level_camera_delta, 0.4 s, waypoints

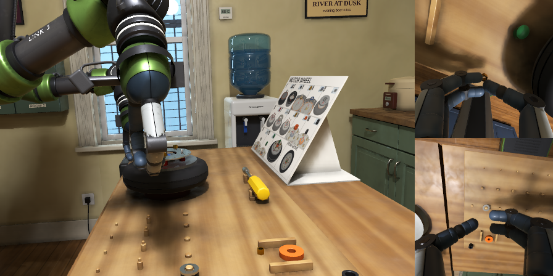R -74 116 415, 0 100 0, -28 0 96, 16, tips 0 -17 130, 12 16 131, -12 16 130. L -210 229 928, 0 100 0, 41 0 -91, 0, tips 0 7 130, 12 -11 131, -12 -6 130. Base. Camera 284, -1 18 98, 100 4 0

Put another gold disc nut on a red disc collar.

R500500500500500500501t500499500i500500500m500500500 L546430427500513500500t500498499i500503499m500500500 B500500500
